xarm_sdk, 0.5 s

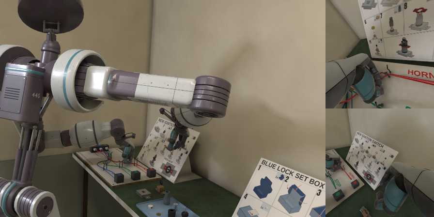R 482 -391 1005, -3 32 -95, 99 -13 -8, 9, tips 24 37 133, 26 79 135, 9 54 93. L 647 -46 816, -10 -9 -99, -98 -15 12, 0, tips 25 -49 133, 28 -64 135, 9 -56 78. Base. Camera -974 -981 1481, 90 41 -17, 42 -91 6
right.set_servo_cartesian([482.2, -391.4, 1004.9, -175.2, -18.1, 80.8])
right.set_gripper_position(68)
right.move_thumb(24.1, 36.9, 132.9)
right.move_index(26.2, 79.1, 134.8)
right.move_middle(8.7, 54.4, 92.8)
left.set_servo_cartesian([646.9, -46.3, 815.7, 173.3, -4.4, -81.0])
left.set_gripper_position(0)
left.move_thumb(25.1, -48.9, 132.9)
left.move_index(27.9, -64.3, 134.8)
left.move_middle(8.8, -55.7, 78.5)
base.move(0.0, 0.0, 0.0)

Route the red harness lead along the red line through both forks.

right.set_servo_cartesian([482.1, -390.5, 1005.5, -175.3, -18.1, 80.8])
right.move_thumb(24.2, 36.4, 133.0)
right.move_index(26.2, 78.5, 134.9)
right.move_middle(8.7, 54.9, 92.7)
left.set_servo_cartesian([646.2, -42.6, 815.2, 173.3, -4.5, -81.1])
left.set_gripper_position(38)
left.move_thumb(24.3, -39.5, 133.7)
left.move_index(26.0, -77.4, 135.6)
left.move_middle(8.8, -53.9, 91.7)
base.move(-0.1, 0.2, 0.1)
